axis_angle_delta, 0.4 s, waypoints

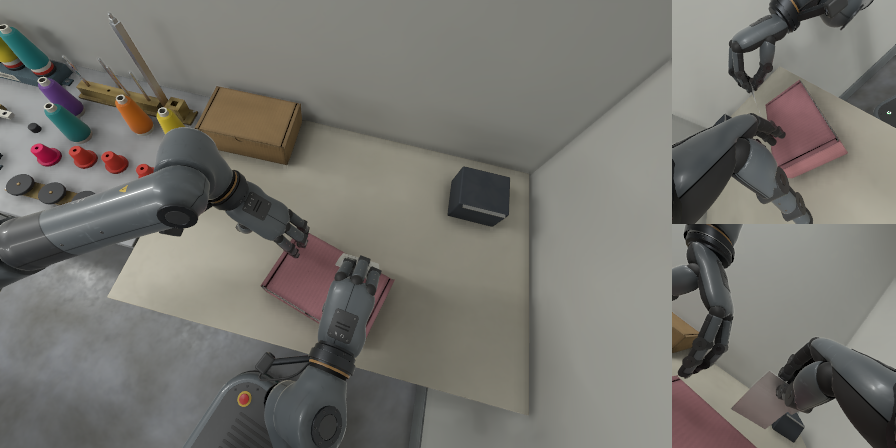R 543 -7 189, 71 8 -70, 68 15 72, 0, tips 17 46 121, 24 57 124, 6 58 124, -13 51 119. L 531 169 140, 4 9 -100, -20 98 8, 96, tips 17 13 121, 29 -106 123, 6 -107 125, -18 -107 121. Base. Camera 410 -21 695, 35 16 -92, 51 -86 5

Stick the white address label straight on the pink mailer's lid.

right position: -3.9 3.6 -0.8; rotation: 0.00 -1.00 0.07 7.6; thumb: 0.3 1.9 -0.9; index: -0.1 -1.2 -0.5; middle: 0.0 -0.7 -0.3; ring: 0.0 0.0 0.0
left position: 0.0 0.0 0.0; rotation: 0.46 -0.59 0.66 0.2; thumb: 0.0 0.0 0.0; index: 0.0 0.0 0.0; middle: 0.0 0.0 0.0; ring: 0.0 0.0 0.0
